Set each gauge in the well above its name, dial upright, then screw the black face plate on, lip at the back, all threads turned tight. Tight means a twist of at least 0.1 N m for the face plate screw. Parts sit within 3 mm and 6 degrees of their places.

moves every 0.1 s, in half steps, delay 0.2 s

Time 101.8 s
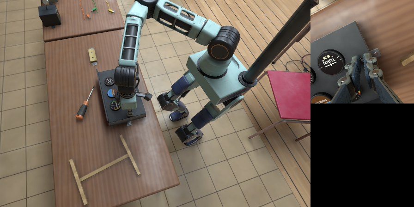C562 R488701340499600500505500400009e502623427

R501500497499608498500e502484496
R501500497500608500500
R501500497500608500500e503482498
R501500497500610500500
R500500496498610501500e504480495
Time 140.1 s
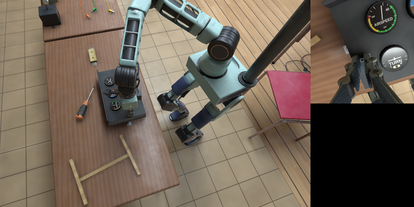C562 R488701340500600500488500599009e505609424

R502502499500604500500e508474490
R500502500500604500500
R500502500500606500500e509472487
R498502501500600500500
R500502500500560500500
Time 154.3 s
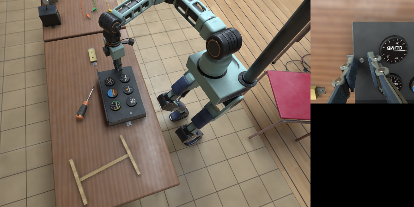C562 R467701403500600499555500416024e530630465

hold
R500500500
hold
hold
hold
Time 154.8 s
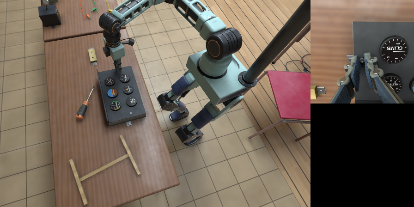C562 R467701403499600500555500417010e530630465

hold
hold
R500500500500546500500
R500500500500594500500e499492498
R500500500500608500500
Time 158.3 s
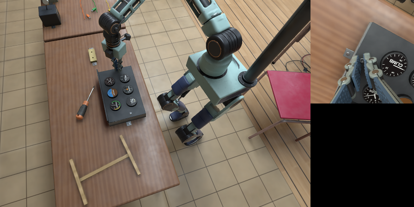C562 R467701403499600500587500451009e531600454

hold
hold
R500496500
hold
hold
R500496500500500500515
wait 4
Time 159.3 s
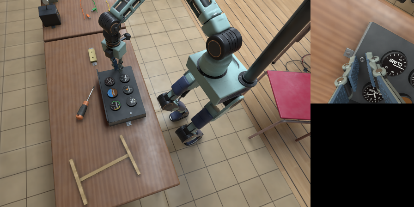C562 R467701403499600500587501451023e531599454

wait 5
R500502500
hold
hold
hold
R500500500500454500500e499518510
R500498500500408500500
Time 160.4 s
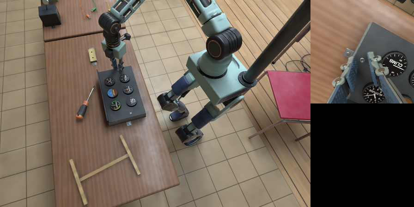C562 R467701403500600500587500451024e531600454

R500498500500394500500e499530517
R499498498500392500500
R500500500500392500500e499528513
R501500502500390500500
R500500500500390500500e499530513
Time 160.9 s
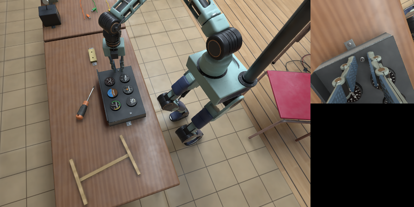C562 R467701402500600500597500523024e531606458

R500500500500390500500
R500502500500390500500e498526508
R500500500500392500500
R500500500500390500500e498524508
R500500500500390500500
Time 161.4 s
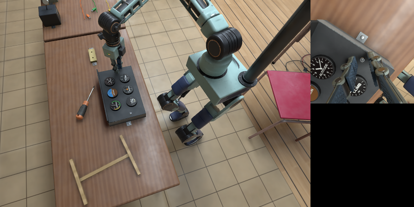C562 R467701403500600499529500596024e531613461

R500500500501390502500e499522506
R499500498500390500500
R500500500500392500500e499522506
R500500500500392500500
R503502501500392500500e500516504
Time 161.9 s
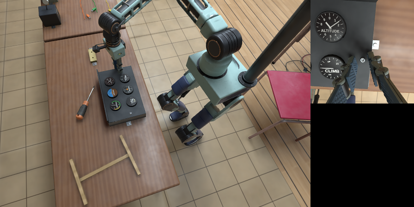C562 R467701402500600500432500574024e530619463

R500500500500390500500
R500500500500390500500e497522502
R500500500500390500500
R500500500500390500500
R500500500500392500500e498514501
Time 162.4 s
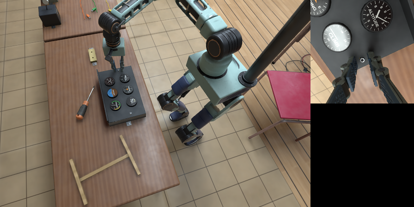C562 R467701402500600500402500480024e530624464

R500500500500390500500
R498500501500392500500e499516503
R500500500500390500500
R500504500500392500500e498516501
R500502500502392499500
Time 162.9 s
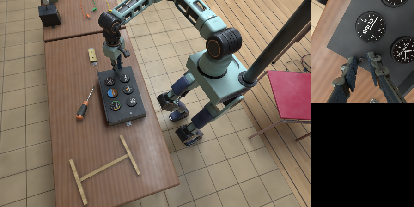C562 R467701403500600500468499405024e530628465

R500502500500398500500e496508498
R500500500500436500500
R500500500500478500500
hold
hold
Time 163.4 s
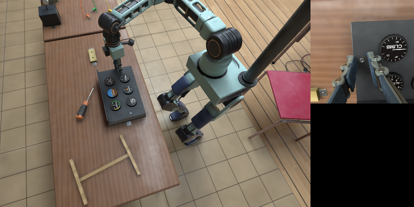C562 R467701403500600499553500415024e530630465

R500500500500500500476
hold
hold
hold
hold
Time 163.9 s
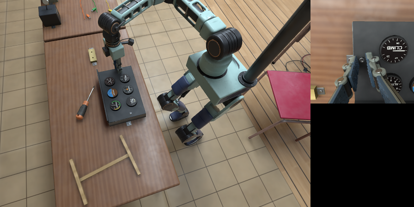C562 R467701402500600500555500417012e530630465

hold
hold
hold
R502500499500546500500e500500500
R502500499500592500500
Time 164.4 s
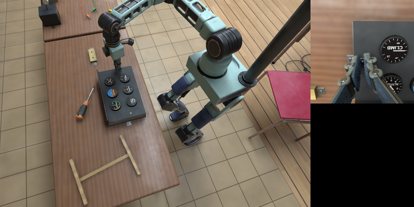C562 R467701403500600500555500416009e530630465

R502500499500610500500e503490501
R502500499500612500500
R502500499500610500500e503490501
R502500499500610500500
R502500499500610500500e498490497
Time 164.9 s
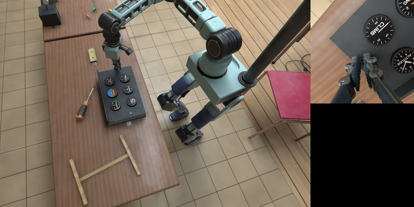C562 R467701403500600500473500404009e530628464

R502500499500608500500
R502500499500610500500e502488499
R502500499500608500500
R502500499500608500500e501486497
R501500497500610500500
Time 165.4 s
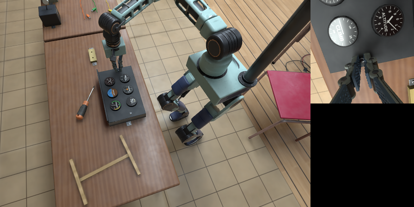C562 R467701403500600500403500475009e530625464

R501500497500610500500e501486497
R499500498500610500500
R499500498500608500500e500484496
R499500498500608500500
R499500498500608500500e503482498
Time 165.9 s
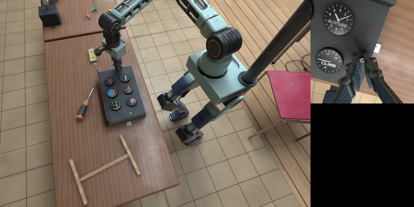C562 R467701403500600500429500571009e530620463

R499500498500608500500
R500500500500608500500e502482496
R500500500500610500500
R500500500500610500500e503478493
R500500500500608500500
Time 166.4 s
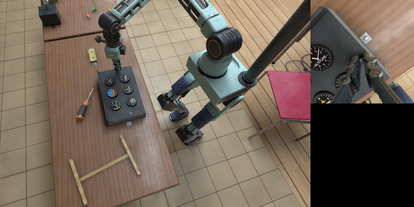C562 R467701403500600500525500597009e530615462

R500500500501610502500e502476492
R500500500501610502500
R500500500500608500500e501476490
R500500500500608500500
R500500500500608500500e501474487
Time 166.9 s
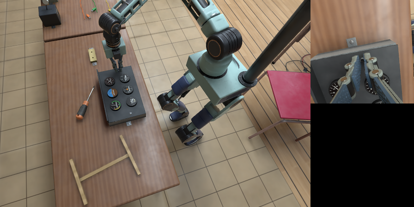C562 R467701402500600500596500528009e531608459

R500500500500600500500
R500500500500562500500
R500500500500524500500
hold
hold
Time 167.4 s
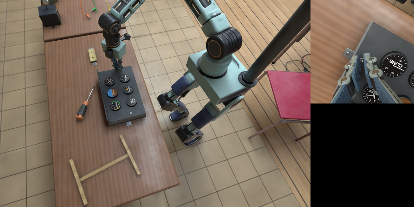C562 R467701402500600500587500451009e531602455

R500500500500500500515
hold
hold
hold
hold
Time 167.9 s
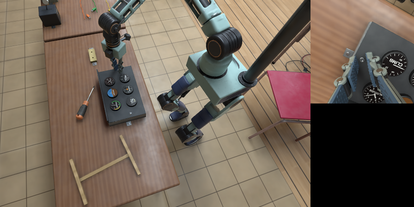C562 R467701402500600500587500450024e531601455

hold
R500500500500452500500e503516512
R500500500500406500500
R500500500500394500500e501530516
R500500500500392500500
R501500502500392500500e500528514
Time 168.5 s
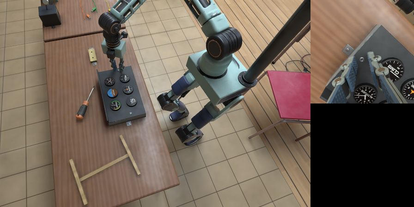C562 R467701402500600500598500483024e531604457

R500500500500390500500
R500500500500390500500e499526510
R499500498500390500500
R500500500500392500500e499526510
R500500500501390502500
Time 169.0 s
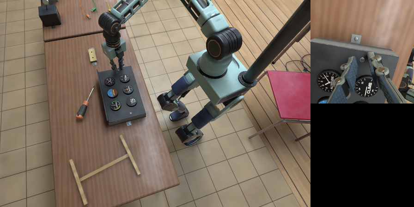C562 R467701402500600500565500576024e531612460

R500500500500390500500e501522509
R500500500500390500500
R500500500500390500500e499522506
R500500500500392500500
R498500501500390500500e498520504
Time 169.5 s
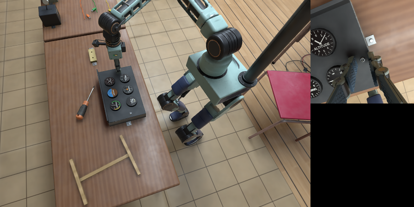C562 R467701402500600500468500595024e530618462

R500500500500390500500
R501500502500392500500e500518504
R500500500500390500500
R500502500500390500500e500516504
R500500500500392500500e500516504
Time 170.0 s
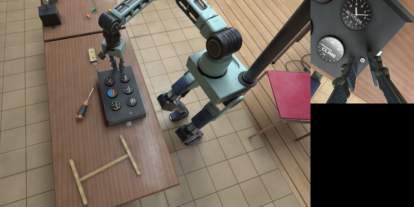C562 R467701403500600500402500521024e530623464

R500500500500390500500
R500500500500390500500e498514501
R500500500500392500500
R500502500500392500500e498514501
R500502500500392500500
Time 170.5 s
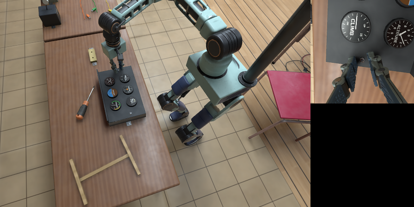C562 R467701403500600500433500426024e530627464

R500502500500398500500e498514501
R500502500501438502500
R500502500501478502500
hold
hold
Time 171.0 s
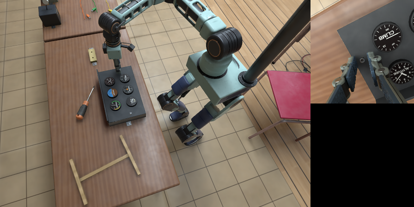C562 R467701403500600500515500401024e530630465

R500502500500500500490
R500502500500500500490
R500502500500502500490
R500502500500502500482
hold
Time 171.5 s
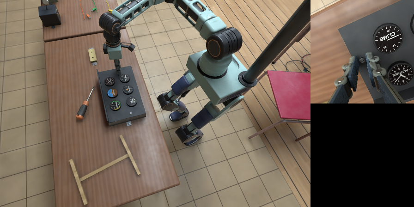C562 R467701403499600500517500401014e530630465

hold
hold
hold
hold
hold
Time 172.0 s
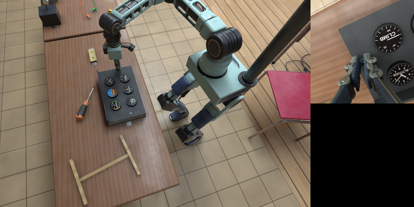C562 R467701403499600500516500401009e530630465

R499500498500542500500
R499500498500586500500e499494498
R500500500500600500500
R500500500500600500500e498492497
R500500500500602500500
R500500500500602500500e498490497
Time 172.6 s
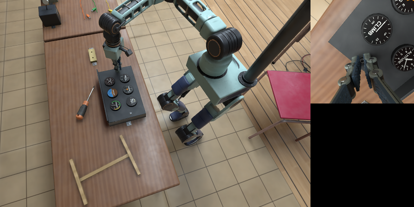C562 R467702403500600500466500406009e530628465

R500500500500602500500
R500500500500602500500e502488499
R500500500500602500500
R500500500500602500500e502488499
R500500500500604500500
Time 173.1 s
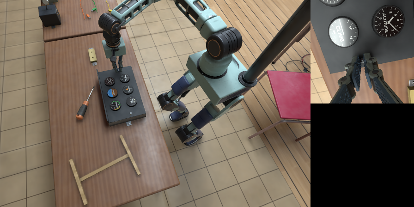C562 R467702402500600500403500474009e530625464

R500500500500604500500e501486497
R500500500500604500500
R500500500500602500500e501486497
R500500500500604500500
R502500499500604500500e503484498
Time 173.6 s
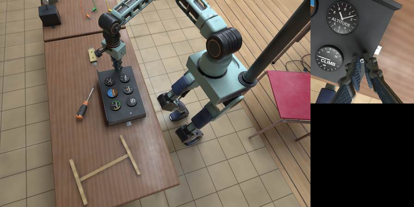C562 R467702402500600500423500564009e530621463

R502500499500604500500
R502500499500604500500e501482494
R502500499500604500500
R502500499500602500500e501482494
R502500499500604500500
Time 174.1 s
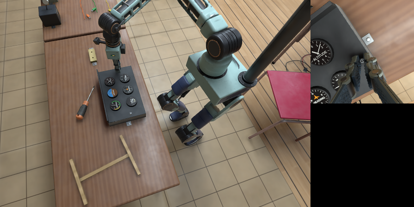C562 R467701403500600500509500600009e530616462

R502500499500602500500e500478493
R502500499500604500500
R502500499500604500500e501478490
R502500499500602500500
R502500499500602500500e500478488
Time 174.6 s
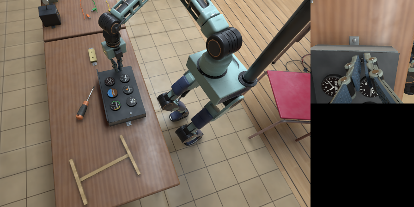C562 R467701403500600500587500549009e531610460

R500500500500604500500
R500502500500596500500e500476488
R501502502500560500500
R501502502499522498500
hold
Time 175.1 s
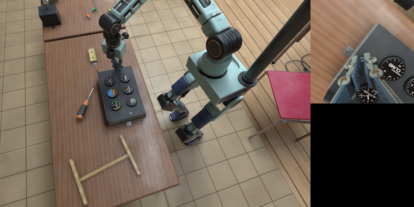C562 R467701402499600500591501458009e531603457

hold
R501502502500500500515
hold
hold
hold
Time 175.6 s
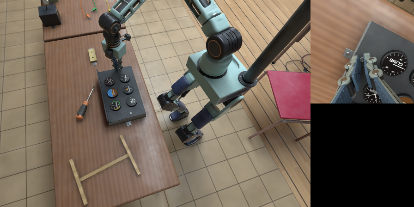C562 R467701402499600500586500449010e531603456

hold
hold
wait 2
R498478501
R500458500
R500466500
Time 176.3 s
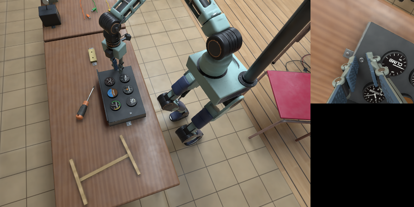C562 R467701402500600499586500449023e531603457

hold
hold
hold
R500466500500500500540e506490499
R500434500500500500540e516476495
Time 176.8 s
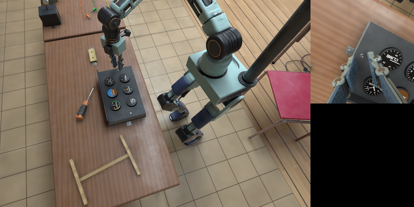C562 R467695403499600500586500449024e533600456

R500424500502498499540e516470492
R499430498502498499540e514472492
R499442498500500500540
R500456500
R500476500
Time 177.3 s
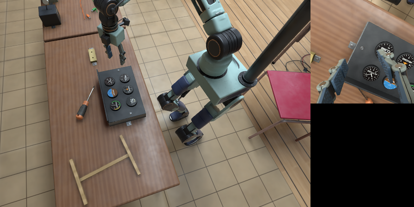C562 R467678402499600500587501450071e536594455

R500492500
hold
hold
hold
hold
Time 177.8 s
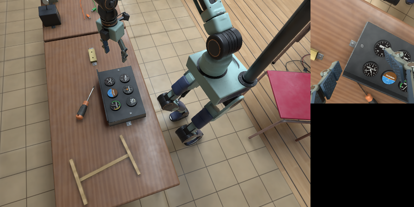C562 R467674403499600500586500450089e538591454

hold
hold
hold
hold
hold
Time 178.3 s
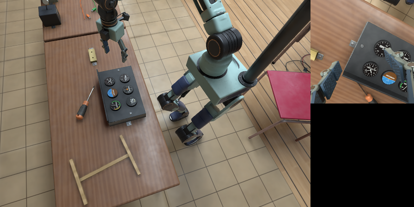C562 R467674403499600500586500450089e538591454

done
